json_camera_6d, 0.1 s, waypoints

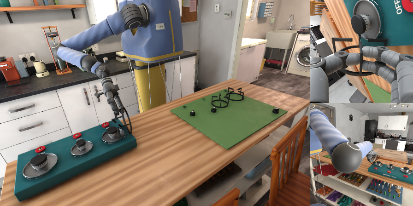R -187 51 868, 39 86 -34, 13 31 94, 0, tips 0 -11 157, 15 9 159, -15 10 159. Base. Camera 584, -7 -88 -47
{"arm": {"position": [-0.187, 0.051, 0.868], "rotation": [-0.911, 0.412, -0.015, 0.126, 0.313, 0.941], "gripper": 0.000, "thumb": [0.000, -0.011, 0.157], "index": [0.015, 0.009, 0.159], "middle": [-0.015, 0.010, 0.159]}, "base": [0.000, 0.000, 0.000]}

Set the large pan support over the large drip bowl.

{"arm": {"position": [-0.184, 0.043, 0.862], "rotation": [-0.919, 0.394, -0.019, 0.097, 0.272, 0.958], "gripper": 0.001, "thumb": [0.000, 0.006, 0.145], "index": [0.015, -0.005, 0.151], "middle": [-0.015, -0.005, 0.150]}, "base": [0.000, 0.001, 0.000]}
